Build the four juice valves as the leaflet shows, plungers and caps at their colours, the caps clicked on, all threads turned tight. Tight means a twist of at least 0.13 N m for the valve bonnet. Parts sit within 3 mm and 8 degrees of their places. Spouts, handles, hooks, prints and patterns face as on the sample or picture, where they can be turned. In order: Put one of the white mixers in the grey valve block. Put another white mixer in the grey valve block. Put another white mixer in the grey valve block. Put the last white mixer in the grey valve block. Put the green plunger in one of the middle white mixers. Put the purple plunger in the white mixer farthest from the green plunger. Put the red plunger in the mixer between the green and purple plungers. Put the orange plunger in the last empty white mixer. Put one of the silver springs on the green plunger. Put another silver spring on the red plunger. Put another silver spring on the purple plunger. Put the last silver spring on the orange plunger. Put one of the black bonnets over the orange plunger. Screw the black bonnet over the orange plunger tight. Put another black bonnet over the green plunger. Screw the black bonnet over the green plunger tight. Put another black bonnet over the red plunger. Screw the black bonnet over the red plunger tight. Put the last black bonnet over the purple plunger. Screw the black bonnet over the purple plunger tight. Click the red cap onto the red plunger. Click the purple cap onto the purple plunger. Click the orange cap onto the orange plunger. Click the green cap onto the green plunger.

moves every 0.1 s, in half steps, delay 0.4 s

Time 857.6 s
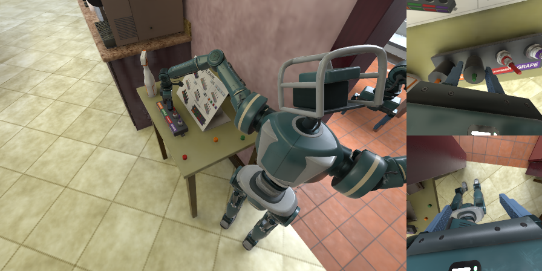C551 R657640380499600500575500434110e701606323 L449708478501600500516500401050e518627467

L498500500498394500500
L498500500500394500500
L500500500500392500500
L500500500500392500500
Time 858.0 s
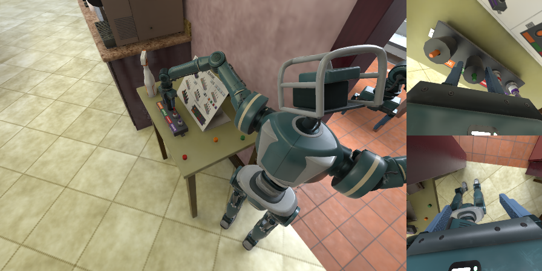C551 R657640380499600500575500434110e701606323 L449708478501600500588499453050e519631469

L500500500500394500500
L500500500500396500500
L500500500500410500500
L500498500500436500489
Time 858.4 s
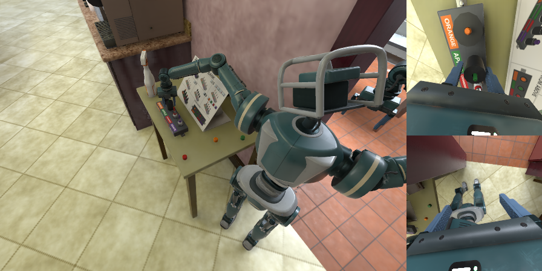C551 R657640380499600500575500434110e701606323 L449708478501600500598499522050e520633470

L500500500500490500500
L500500500500542500500
L498500500500580500500
L498500500500600500500
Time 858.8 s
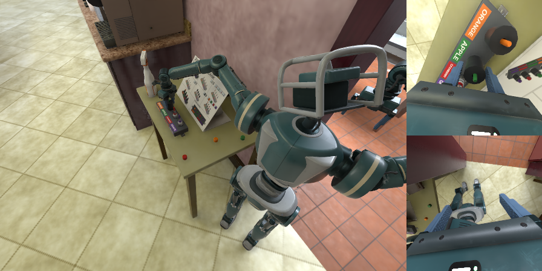C551 R657640380499600500575500434110e701606323 L449708478501600500556499583047e521635471

L499500498500608500495
L499502498500610500500
L499502498500608500500
L499502498500608500500
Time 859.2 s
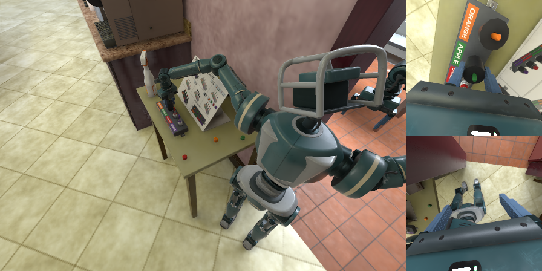C551 R657640380499600500575500434110e701606323 L449708478501600500590499544042e520634470

L498502500500608500500
L498502500500608500500
L498502500500608500500
L496502499500608500500
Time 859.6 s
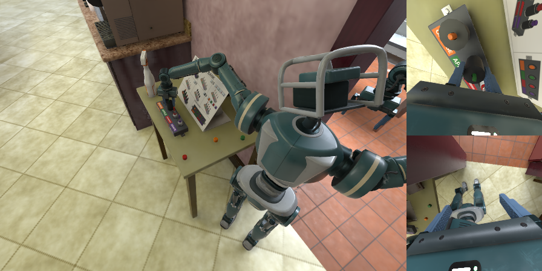C551 R657640380499600500575500434110e701606323 L449708478501600500593499464042e520631469

L496502499500610500500
L496502499500610500500
L498502500500608500500
L498502500500608500500e486480488
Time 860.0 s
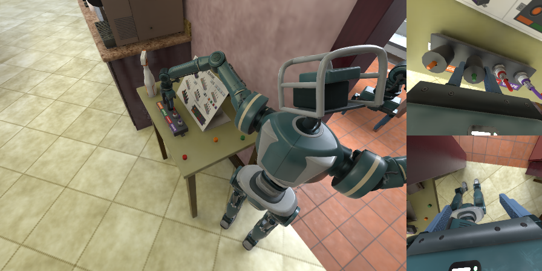C551 R657640380499600500575500434110e701606323 L449708478501600500547500411042e519629468

L498502501500608498500
L498502501500608498500
L498502501500610500500
L498502501500610500500
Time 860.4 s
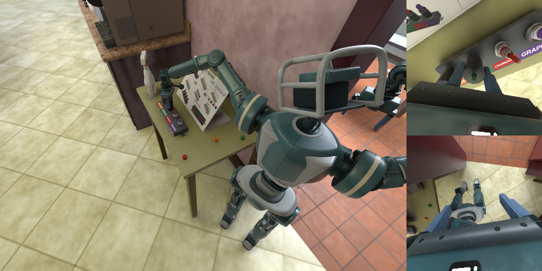C551 R657640380499600500575500434110e701606323 L449708477500600500466500406042e518626467

L498502501500608498500
L500502502500608498500
L500502502500608498500
L500502502500608498500
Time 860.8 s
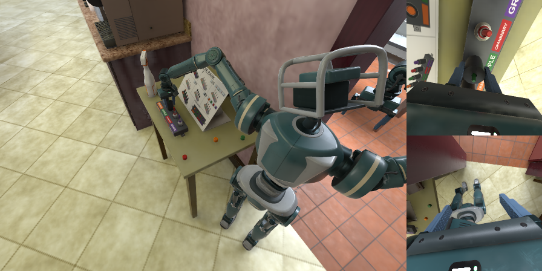C551 R657640380499600500575500434110e701606323 L449708477500600500404500471042e515621464

L501502502500610498500
L501502502500610498500
L501502502500608498500
L501502502500606498500
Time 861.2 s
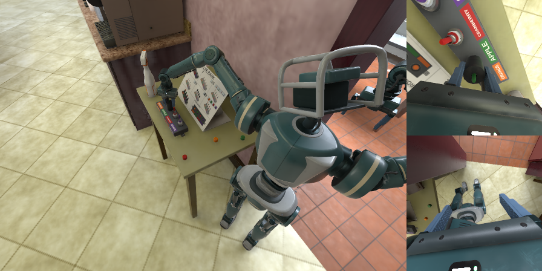C551 R657640380499600500575500434110e701606323 L448708477500600500413500550042e512618461

L501502502500590498500
L501502502500568498500
L501502502500538498500
L501502502500514498500
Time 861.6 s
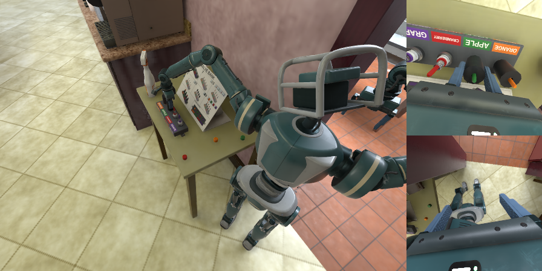C551 R657640380499600500575500434110e701606323 L448708477500600500468500595042e510615458

hold
hold
L501502502500470498510
L501502502498440500508
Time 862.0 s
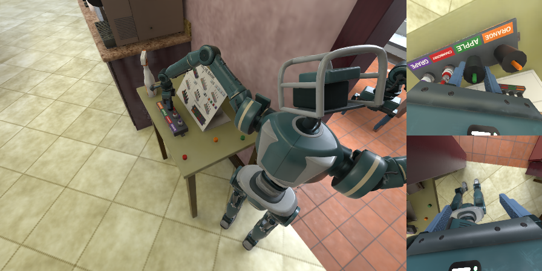C551 R657640380499600500575500434110e701606323 L448708477500600500511500599042e507613455

L501502502498416500500
L500500500500398500500
L500500498500392500500
L500500498500392500500
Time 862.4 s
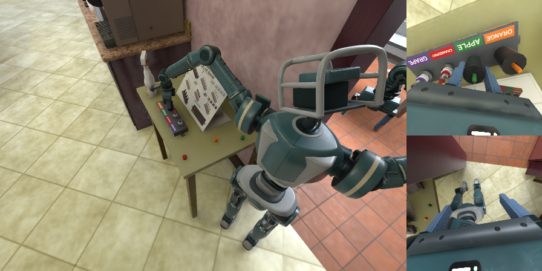C551 R657640380499600500575500434110e701606323 L448708478500600500490500600051e508614456

L498500500500392500500
L498500500500392500500
L500500500500392500500
L500500500500392500500
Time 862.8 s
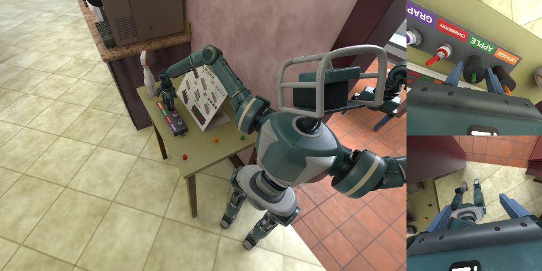C551 R657640380499600500575500434110e701606323 L448708477500600500429501570050e511616459

L500500500500392500500
L500500500500392502500
L500500500500390502500
L498498500500390500500
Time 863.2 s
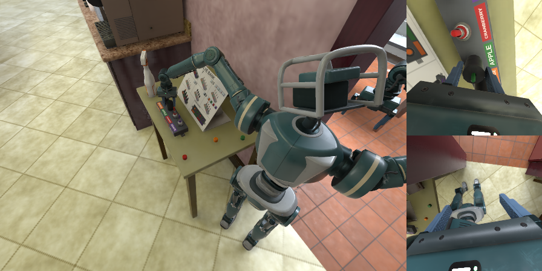C551 R657640380500600500575500434110e701606323 L448708478501600500400501496050e513620462

L498498500500392500500
L500500500500392500500
L500500500500392500500
L500500500500392500500
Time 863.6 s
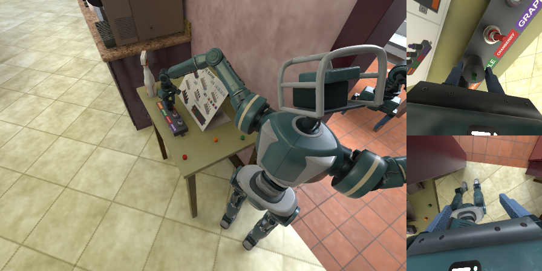C551 R657640380499600500575500434110e701606323 L448708478500600500436500423050e516624465

L500500500500392500500
L500500500500392500500
L500500500500392500500
L500500500500392500500
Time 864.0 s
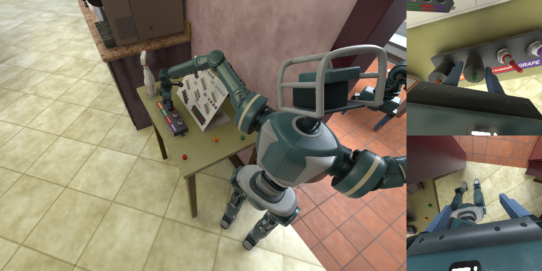C551 R657640380499600500575500434110e701606323 L448708478500600500513500401050e518627467

L500500500500392500500
L500500500500392500500
L498500500500390500500
L500500500500390500500
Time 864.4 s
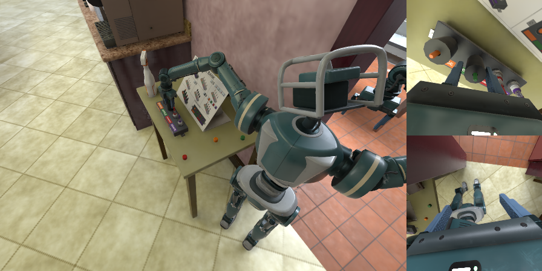C551 R657640380499600500575500434110e701606323 L448708478500600500587500451050e519631469

L500500500500392500500
L500500500500396500500
L498500500500410500500
L498500500500434500489
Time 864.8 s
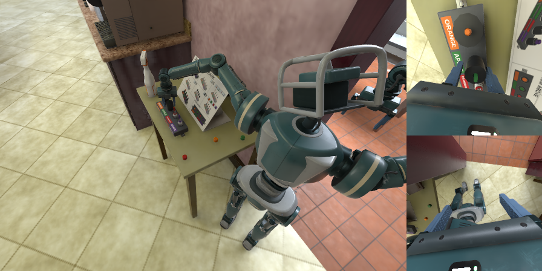C551 R657640380499600500575500434110e701606323 L448708478500600500595500531050e520634470

L500500500500488500500
L502500500500542500500
L499500496500580500500
L499500496500602500500
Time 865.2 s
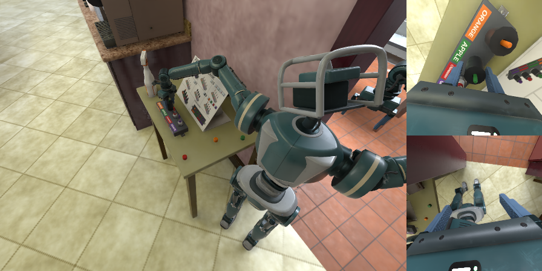C551 R657640380499600500575500434110e701606323 L448708478500600500560500580050e521635470

L499500496500610500496
L499500496500610500500
L497500495500610500500
L497500495500610500500
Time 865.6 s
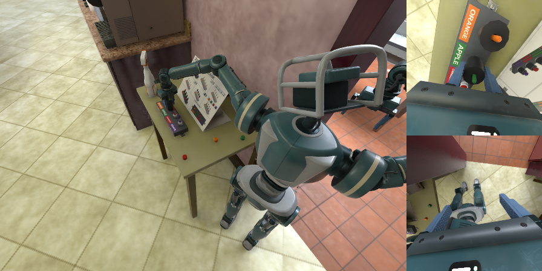C551 R657640381499600499575500434110e701606323 L449708478500600500589500545042e520634470

L495500495500610500500
L495502495500612500500
L493502494500612500500
L493502496500610500500
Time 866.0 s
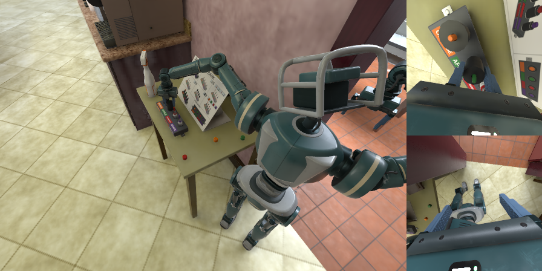C551 R657640381499600499575500434110e701606323 L449708478500600500597500475042e520633470

L493502496500610500500
L492502498500610500500
L492502498500610500500e486482488
L492502500500612500500e487480486
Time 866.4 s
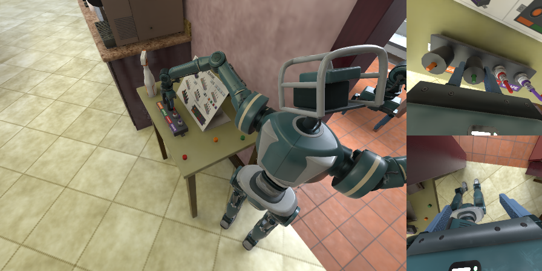C551 R657640380499600500575500434110e701606323 L449708478501600500538500407042e519629468

L492502500500612500500
L491502502500610500500
L493502502500610500500
L495502505500612500500
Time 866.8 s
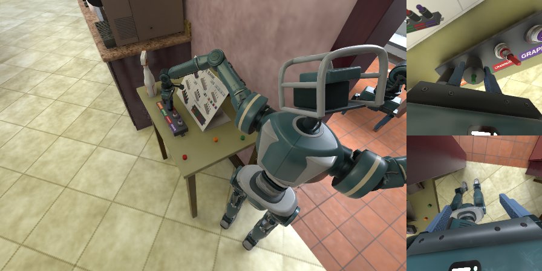C551 R657640380499600500575500434110e701606323 L449708477501600500467501405042e518626467

L495502505500612500500
L497502505502612500500
L497502505502610500500
L499504506500610498500
